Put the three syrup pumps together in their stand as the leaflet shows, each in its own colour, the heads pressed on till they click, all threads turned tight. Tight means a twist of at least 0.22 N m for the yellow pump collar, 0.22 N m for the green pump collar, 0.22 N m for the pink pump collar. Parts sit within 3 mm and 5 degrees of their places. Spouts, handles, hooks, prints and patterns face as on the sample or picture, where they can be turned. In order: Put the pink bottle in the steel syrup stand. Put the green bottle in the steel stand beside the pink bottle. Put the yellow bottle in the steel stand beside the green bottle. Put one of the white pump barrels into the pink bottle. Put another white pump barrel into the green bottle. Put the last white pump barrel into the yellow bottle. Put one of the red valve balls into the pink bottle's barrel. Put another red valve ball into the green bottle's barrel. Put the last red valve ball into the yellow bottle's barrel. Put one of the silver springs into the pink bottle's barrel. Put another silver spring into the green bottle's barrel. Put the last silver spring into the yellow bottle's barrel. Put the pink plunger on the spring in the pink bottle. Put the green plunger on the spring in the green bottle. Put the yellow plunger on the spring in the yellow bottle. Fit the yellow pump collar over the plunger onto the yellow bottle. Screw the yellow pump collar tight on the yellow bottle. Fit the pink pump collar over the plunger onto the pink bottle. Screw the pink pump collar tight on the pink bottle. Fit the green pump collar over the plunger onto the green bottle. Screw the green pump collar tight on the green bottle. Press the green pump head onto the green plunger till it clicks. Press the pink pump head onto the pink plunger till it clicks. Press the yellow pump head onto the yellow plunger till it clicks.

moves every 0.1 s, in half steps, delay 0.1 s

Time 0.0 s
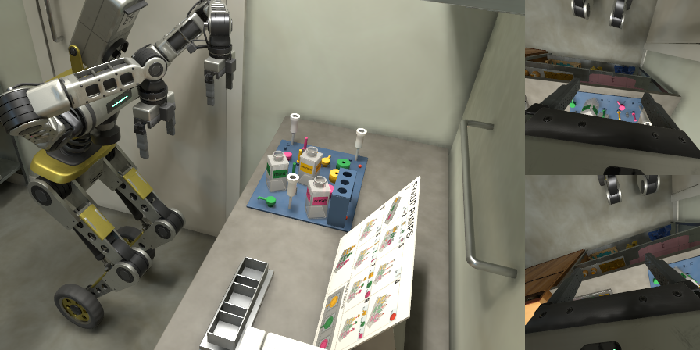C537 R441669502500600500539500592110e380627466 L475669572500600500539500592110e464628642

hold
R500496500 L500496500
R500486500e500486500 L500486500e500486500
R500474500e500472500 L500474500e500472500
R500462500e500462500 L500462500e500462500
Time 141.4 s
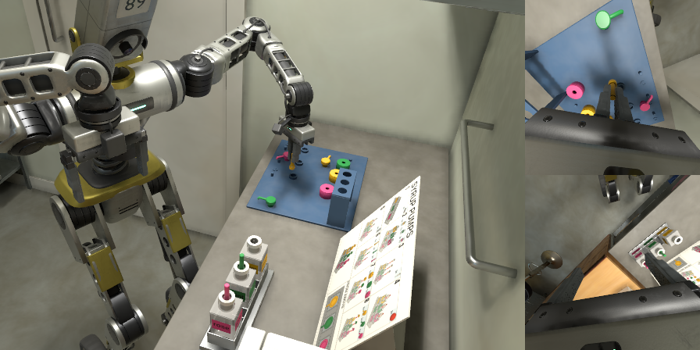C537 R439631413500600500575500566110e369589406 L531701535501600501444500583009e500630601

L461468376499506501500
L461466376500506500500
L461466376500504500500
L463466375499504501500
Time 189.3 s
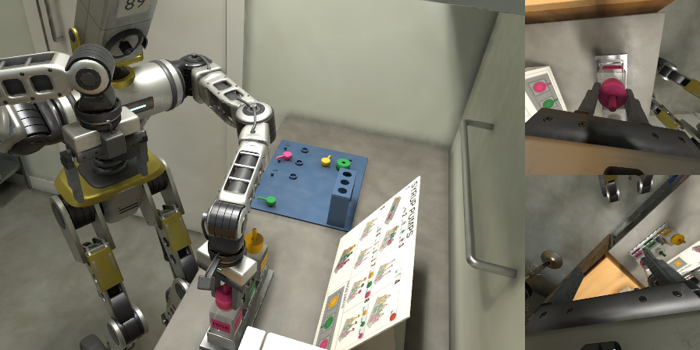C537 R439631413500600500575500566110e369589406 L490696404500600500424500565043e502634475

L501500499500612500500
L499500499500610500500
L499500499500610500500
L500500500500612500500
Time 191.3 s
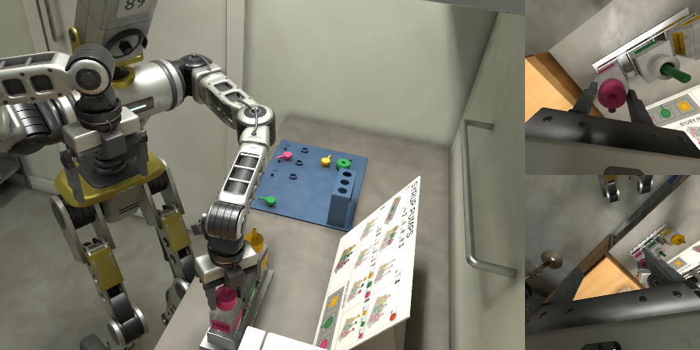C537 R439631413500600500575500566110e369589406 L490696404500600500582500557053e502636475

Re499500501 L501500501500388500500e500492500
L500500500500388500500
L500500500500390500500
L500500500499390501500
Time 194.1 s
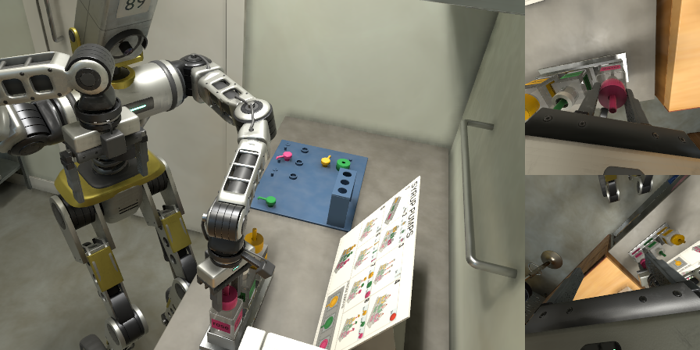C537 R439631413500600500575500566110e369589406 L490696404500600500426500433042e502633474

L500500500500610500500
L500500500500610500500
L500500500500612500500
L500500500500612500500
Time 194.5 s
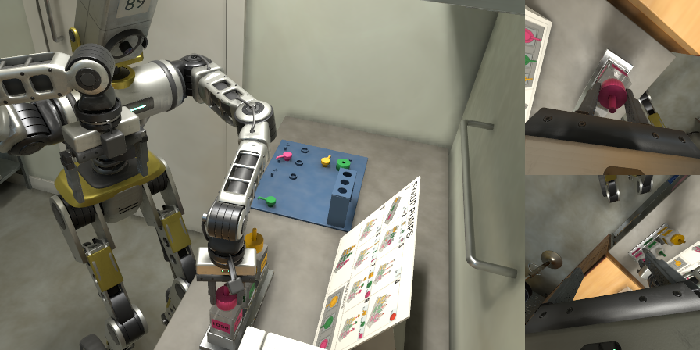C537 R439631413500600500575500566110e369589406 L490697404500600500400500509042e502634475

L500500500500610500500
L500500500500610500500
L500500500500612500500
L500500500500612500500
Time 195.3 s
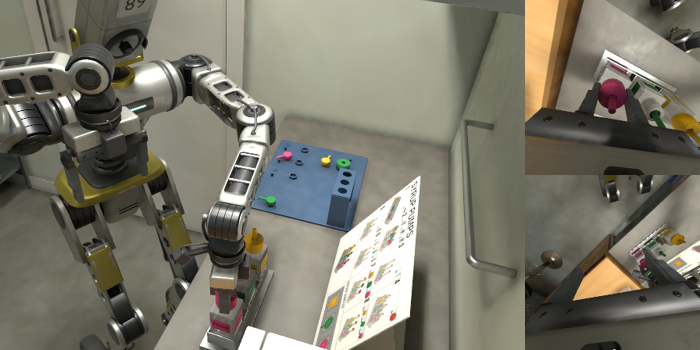C537 R439631413500600500575500566110e369589406 L490697404500600500517500598042e502635475

L501500499500612500500
L501500499500612500500
L500502500500612500500
L500500500499610499500
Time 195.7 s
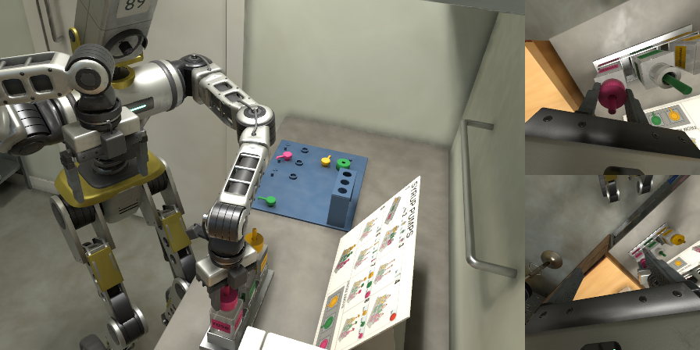C537 R439631413500600500575500566110e369589406 L490697404500600500584500554042e502636475

L500500500499604499500
L499500499500566500500
L500500497500524500500
hold
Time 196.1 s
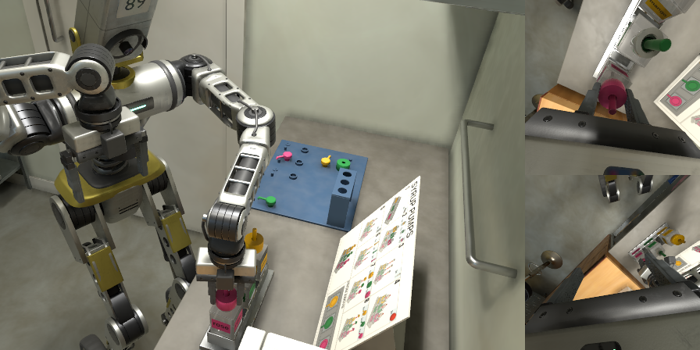C537 R439631413500600500575500566110e369589406 L490697404500600500600500498042e502636475

hold
L500500500499454501510
L500500500499408499500
L500500500499390499500
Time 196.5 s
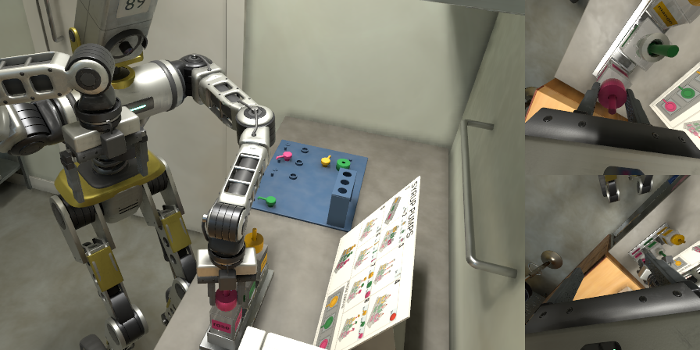C537 R439631413500600500575500566110e369589406 L490697404500600500598500520052e502636475

L499500499500390500500
L500500500500390500500
L500500500500388500500
L500500500499388501500
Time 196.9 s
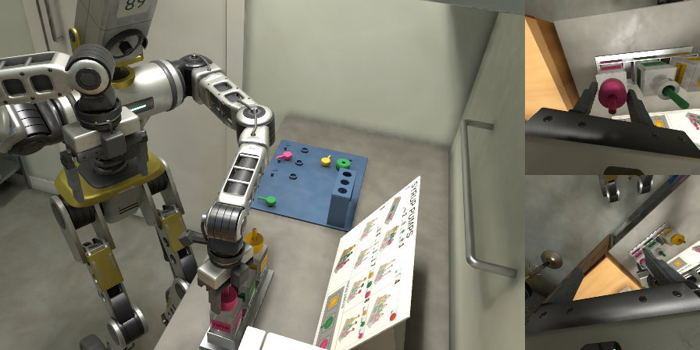C537 R439631413500600500575500566110e369589406 L490697404500600500552500585052e502636474

L501500501500388500500
L501500501500390500500e497490500
L500500500500390500500
L500500500500388500500
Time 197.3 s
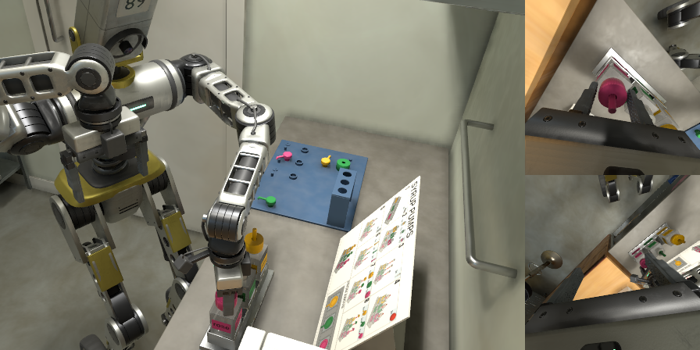C537 R440631413500600500575500566110e369589406 L490697404500600500473500596052e502635474

L500502500500388500500
L500500500500390500500
L500500500500390500500
L500500500500388500500
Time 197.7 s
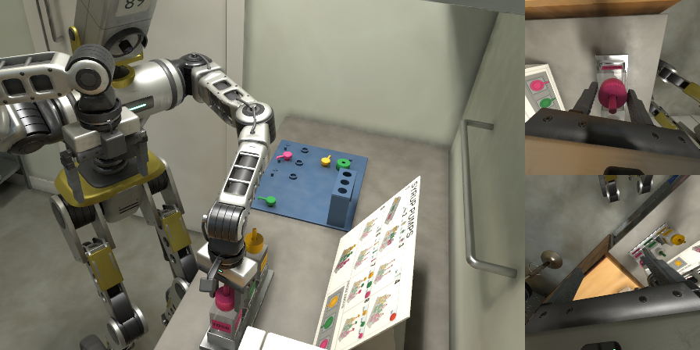C537 R439631413500600500575500566110e369589406 L490697404500600500411500545052e502634474

L499500499500388500500
L499498499500390500500
L500498500500390500500
L501500501500388500500
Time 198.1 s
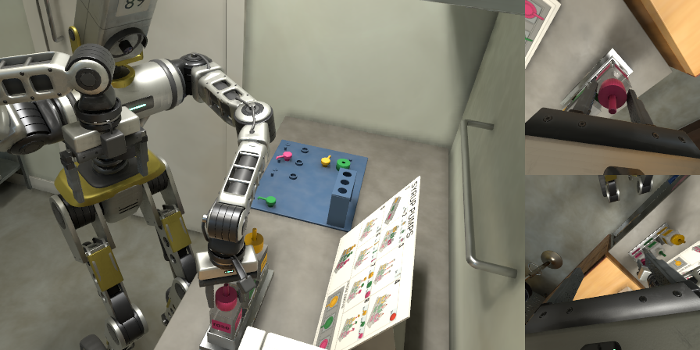C537 R439631413500600500575500566110e369589406 L490697404500600500406500465052e501634474

L501502501500388500500
L500500500501390499500
L500500500501390499500
L499500499500388500500
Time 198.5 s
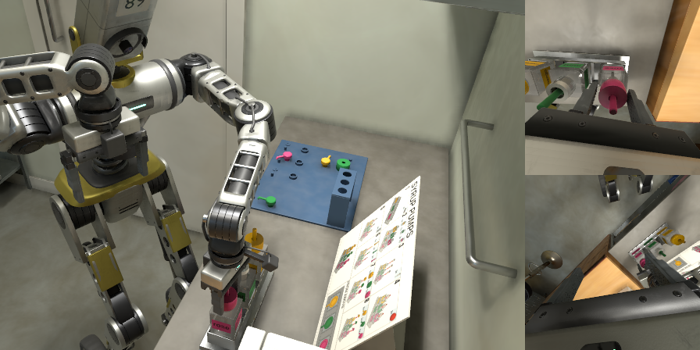C537 R439631413500600500575500566110e369589406 L490697404500600500462500408052e502633474

L500500500500396500500
L500500500500434500500
L500500500500484500486
L500500500500542500500
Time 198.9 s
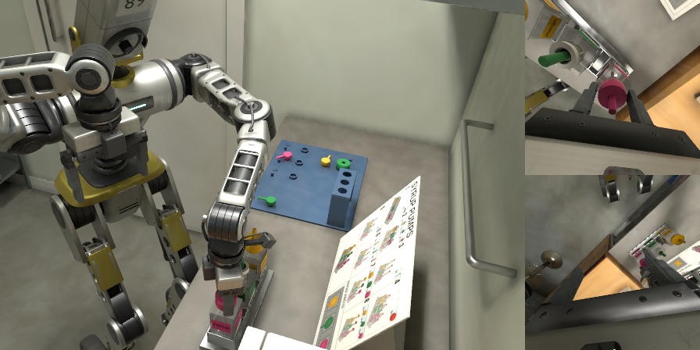C537 R439631413500600500575500566110e369589406 L490697404500600500521500402052e501633474

L500500500500584500500
L500500500500604500500
L500500500500608500500
L500500500500608500494
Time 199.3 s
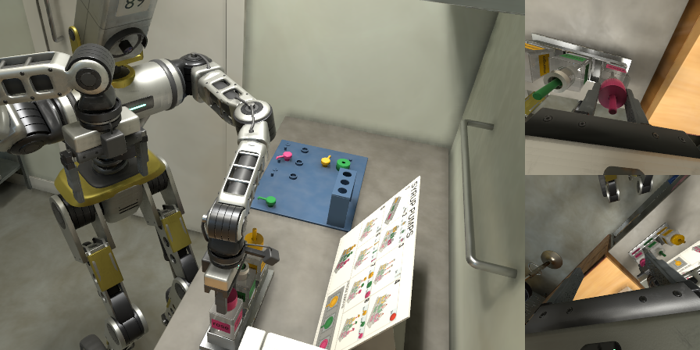C537 R439631413500600500575500566110e369589406 L490697404500600500461500408042e501633474

L500500500500608500500
L500500500500608500500
L500500500500608500500
L500500500500608500500
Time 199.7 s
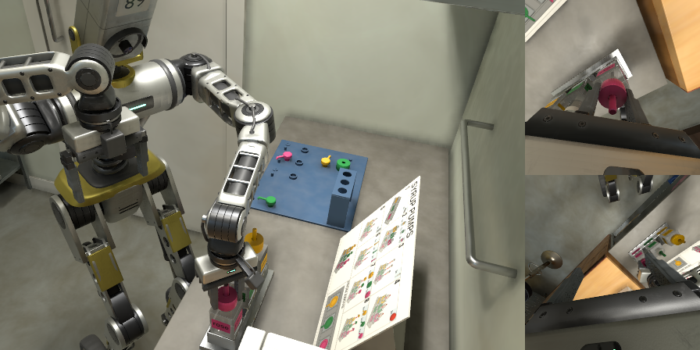C537 R439631413500600500575500566110e369589406 L490697404500600500407500464042e501634474

L500500500500608500500
L500500500500608500500
L500500500500608500500
L500500500500608500500
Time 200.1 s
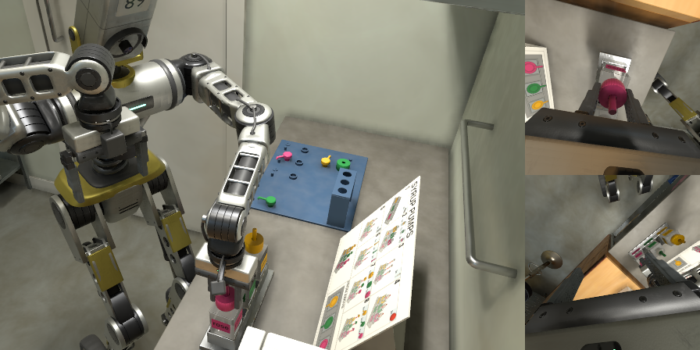C537 R439631413500600500575500566110e369589406 L490697404500600500409500542042e502635474

L500500500500608500500
L500500500500608500500
L500500500500608500500
L500500500500608500500
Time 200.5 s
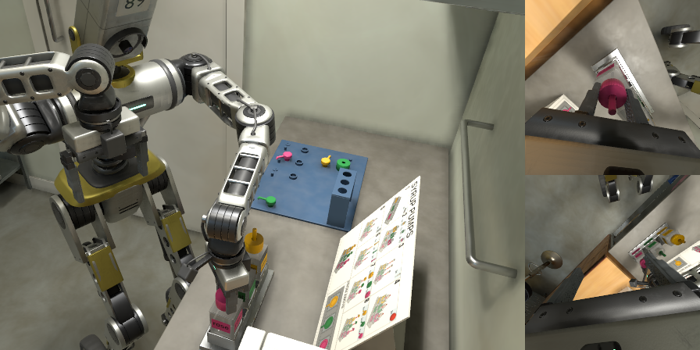C537 R439631413500600500575500566110e369589406 L490697404500600500467500594042e502635474

L500500500500608500500
L500500500500608500500
L500500500500608500500
L500500500500602500500
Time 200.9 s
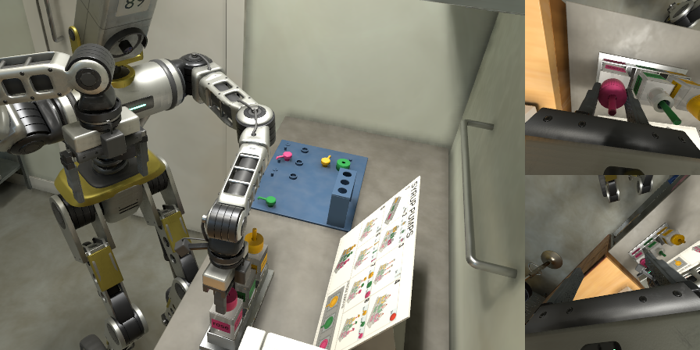C537 R439631413500600500575500566110e369589406 L490697404500600500545500589042e502636475

L500500500500592500500
L500500500500578500500
L500500500500562500500
L500500500500536500500
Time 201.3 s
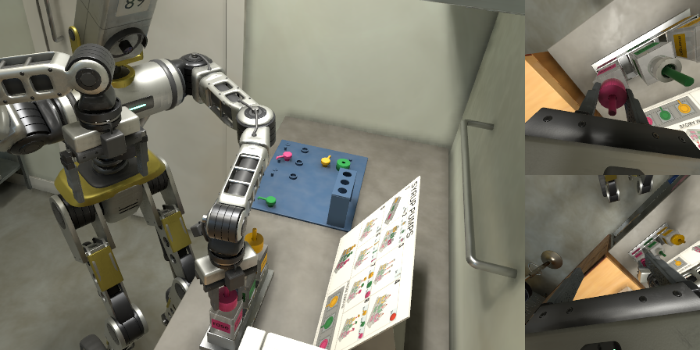C537 R439631413500600500575500566110e369589406 L490697404500600500589500545042e502636475

L500500500500514500500
hold
hold
L500500500500504500512
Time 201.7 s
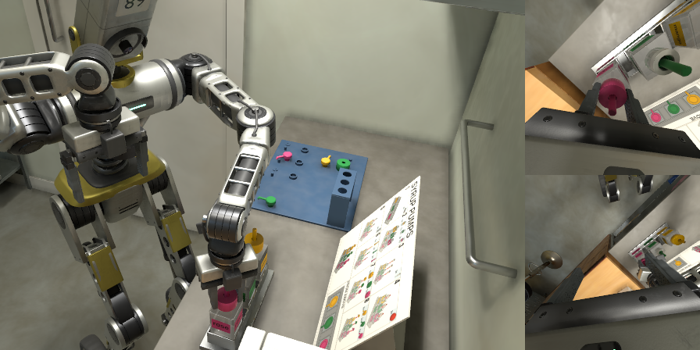C537 R439631413500600500575500566110e369589406 L490697404500600500593500537042e502637475

hold
hold
hold
L500484500
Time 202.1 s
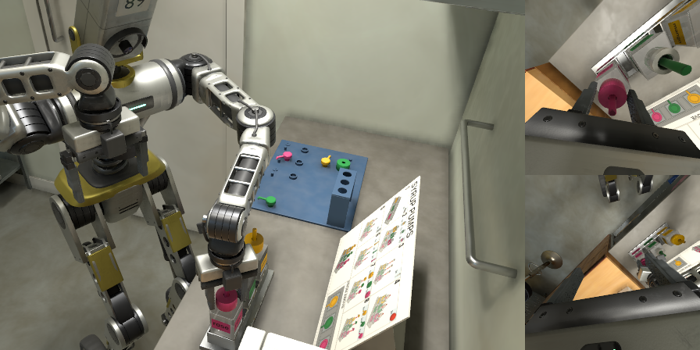C537 R439631413500600500575500566110e369589406 L490697404500600500594500535054e502637475

L500458500
L500434500
L501420504500498500500
L515424527500488500500
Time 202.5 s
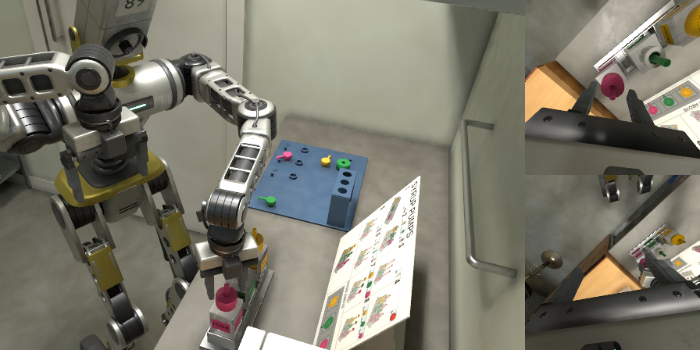C537 R439631413500600500575500566110e369589406 L490687404500600500594500535054e502632475

L537440567500472500500
L556462599500458500500e592468587
L564484613501450501500e591478604
L564500619501448501500
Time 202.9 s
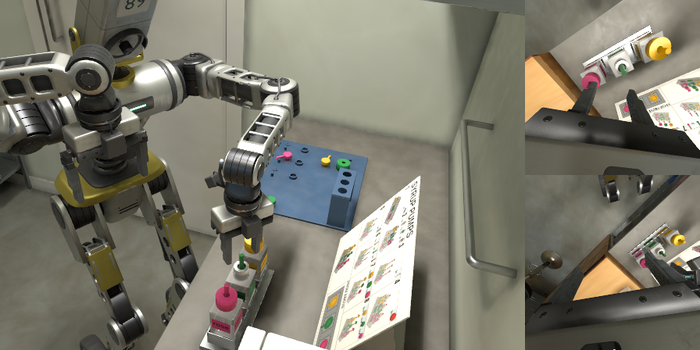C537 R440631413500600500575500566110e369589406 L499676419501600499583500556054e515624486

L564508619501450501500
L564514616501452501500
L561516613501454501500
L560518612503454500500
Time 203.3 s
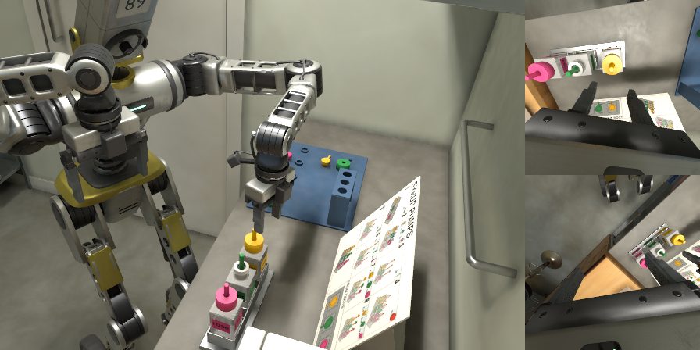C537 R439631413500600500575500566110e369589406 L512677444500600499558501582054e530624511

L563518614503450500500
L564520616501448501500e512508625
L564520616500450500500e500510624
L564518616500450500500
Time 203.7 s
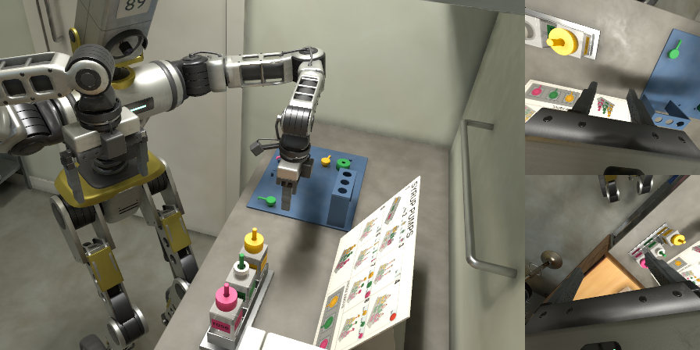C537 R439631413500600500575500566110e369589406 L525681469500600499524501597054e535626537

L563518617503450500500
L563518617503450500500
L564518616500452500500
L564518616500452500500
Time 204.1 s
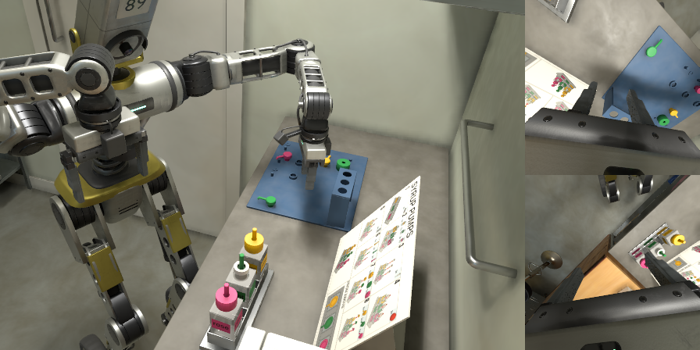C537 R439631413500600500575500566110e369589406 L539685494500600500487500599054e531631563

L564516616503450500500
L564516616503450500500
L564518616500450500500
L564526616500450500500
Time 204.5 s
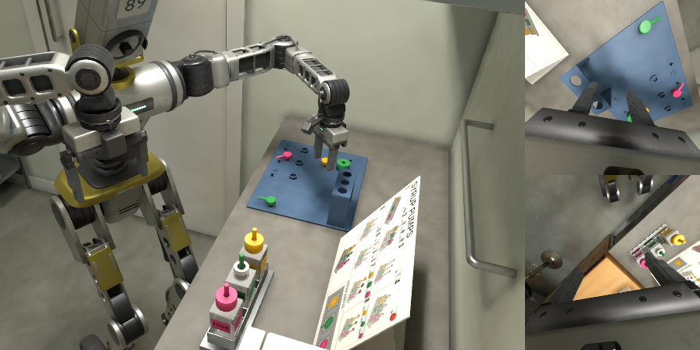C537 R439631412500600500575500566110e369589406 L552689520500600500452500588054e521636582

L561534610501452499500
L559548604501454499500
L556562599501458499500e478508518
L553572596500462500500e487506510
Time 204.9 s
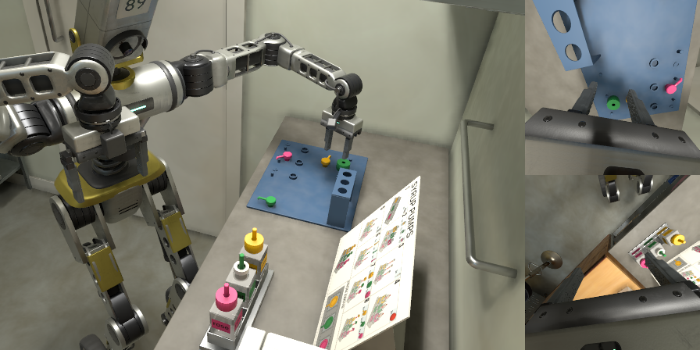C537 R439631413500600500575500566110e369589406 L565698543500600500424500565054e513638591

L552576592500462500500e497504500
L544568580501466499500
L533552557501476499500
L521530533500486497500
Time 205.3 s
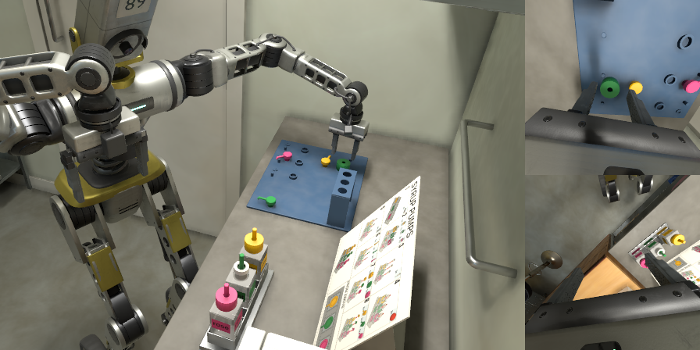C537 R440631413500600500575500566110e369589406 L575713562499600500410499543054e512639592

L510510513
hold
L500500500
hold
L499516499
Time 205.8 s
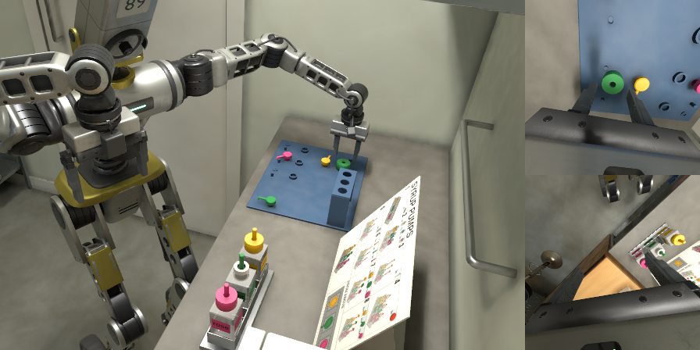C537 R439631413500600500575500566110e369589406 L577715565501600500408501539054e513639591

L499540499
L500554500
L500550500
L500532500
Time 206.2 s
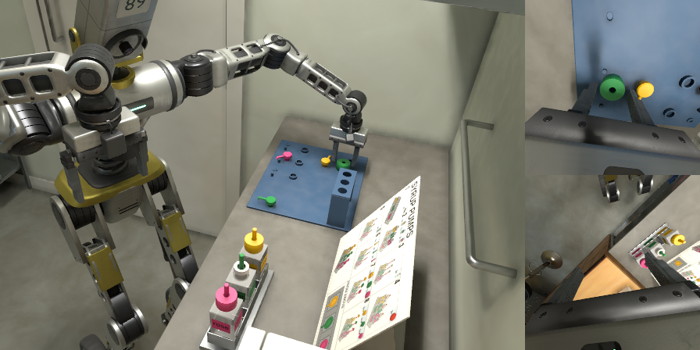C537 R439631413500600500575500566110e369589406 L577722565500600500408500539054e515639589

L500514500
hold
hold
L500498500500500500484
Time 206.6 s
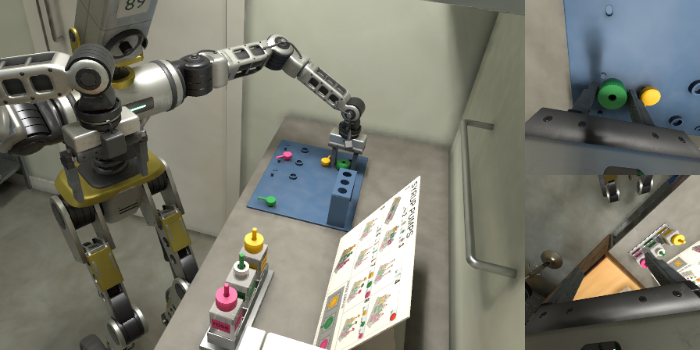C537 R439631413500600500575500566110e369589406 L577727565501600500408500539054e516639588

hold
hold
hold
L500500500500500500493
L500500500500500500504
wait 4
L499472496500498500500
L497440494500496500500
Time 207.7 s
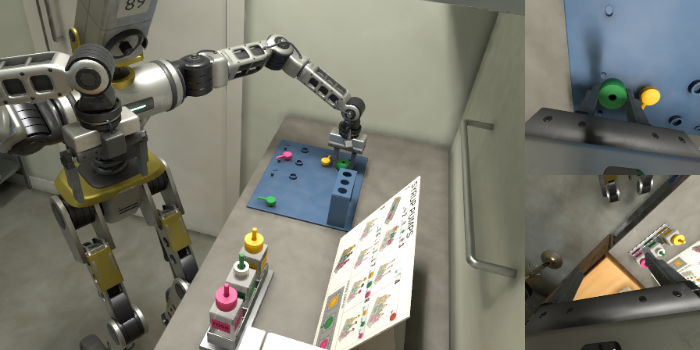C537 R439631413500600500575500566110e369589406 L577726565501600500408500539043e516639588

L493410490500494500500
L488390481500492503500e474506522
L480386464500484503500
L471392447500472500500
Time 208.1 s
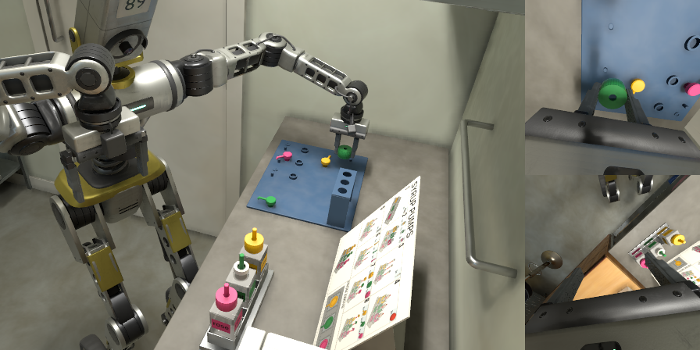C537 R439631413500600500575500566110e369589406 L575709563500600500406500535043e511639593

L459406428501460501500
L449420416501452501500
L447430407500448500500
L447434404499450501500
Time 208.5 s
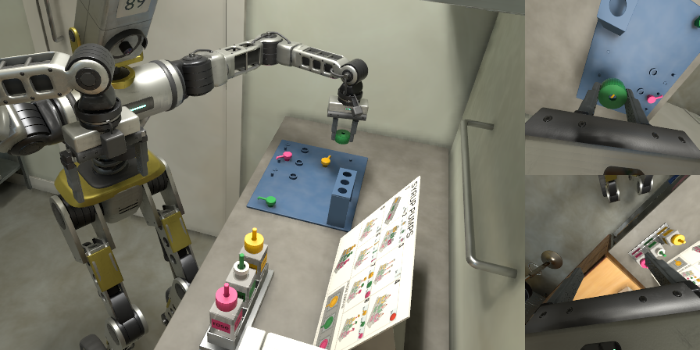C537 R439631413500600500575500566110e369589406 L567688548500600501400500509042e511639593

L445444406499450501500
L445454406499450501500
L443464403499446501500
L441472398499440501500
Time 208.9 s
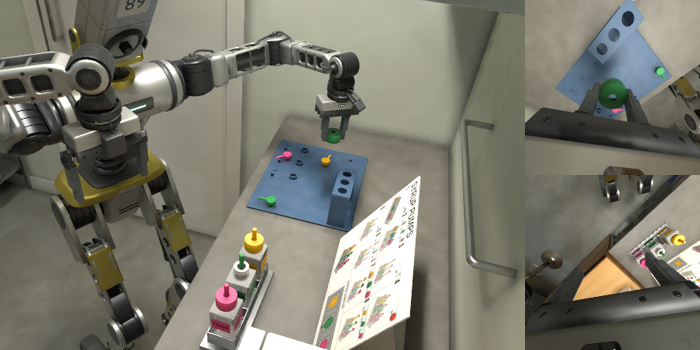C537 R439631413500600500575500566110e369589406 L556675528501600500404501472042e517636587

L440478394501436501500
L439478393501436501500e544472425
L437478391500438500500e540464420
L437476391497438500500
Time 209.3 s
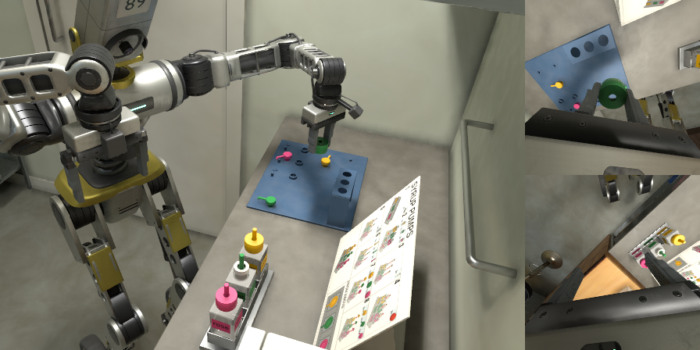C537 R440631413500600500575500566110e369589406 L543670505500600501426501433042e527632573

L437478391499438501500
L439478390499438501500
L439478390500438500500
L437478391500438500500
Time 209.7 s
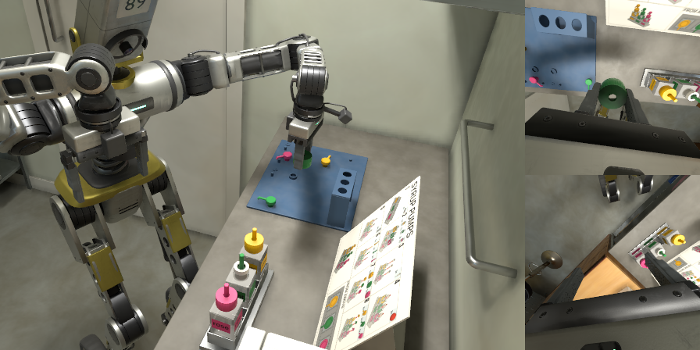C537 R440631413500600500575500566110e369589406 L530665481500600500463500407042e534624552

L437478391499438499500e492462388
L439480393497440500500e482462392
L443488403500440500500
L448502411500442500500
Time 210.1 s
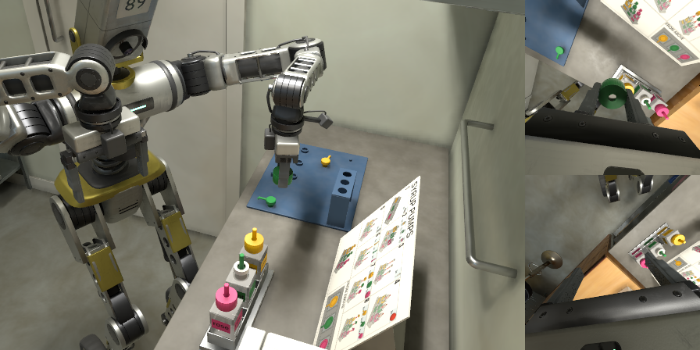C537 R439631413500600500575500566110e369589406 L516660458500600500508500400042e533616527

L449526410499448499500
L448548406497452500500
L448564408499454501500
L452568418499458501500
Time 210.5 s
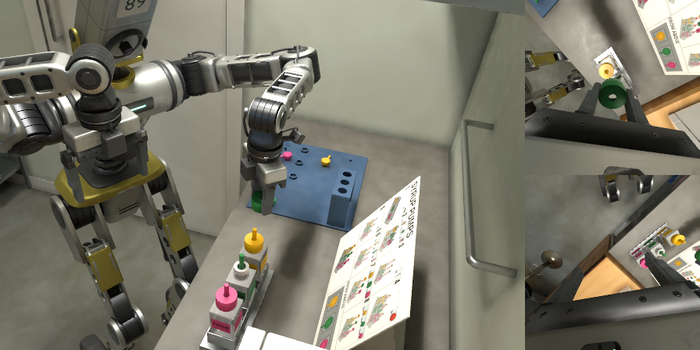C537 R439631413500600500575500566110e369589406 L505665438500600500546500411042e526615506

L466558441499468499500
L481542466499480499500
L493522484
hold
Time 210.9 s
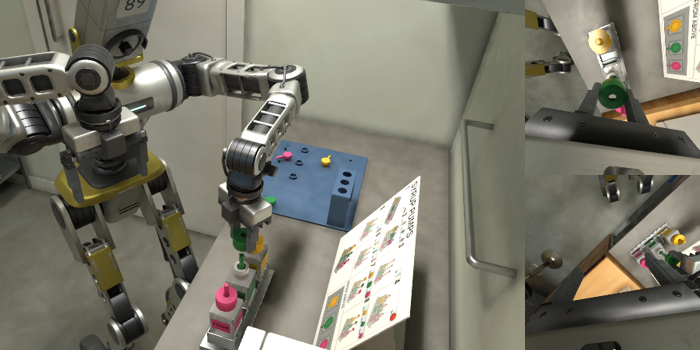C537 R439631412500600500575500566110e369589406 L497677424500600500566500425042e519620493

hold
hold
L500500500500498500500
L500504500
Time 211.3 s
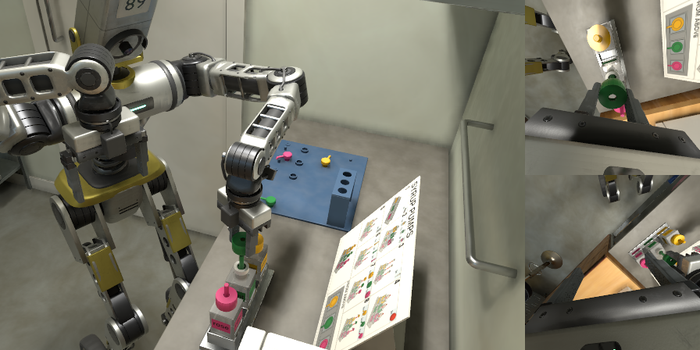C537 R439631413500600500575500566110e369589406 L497678424500600500566500425042e519621493

L499522501500500500500
L500540503
L501548501
L500546500
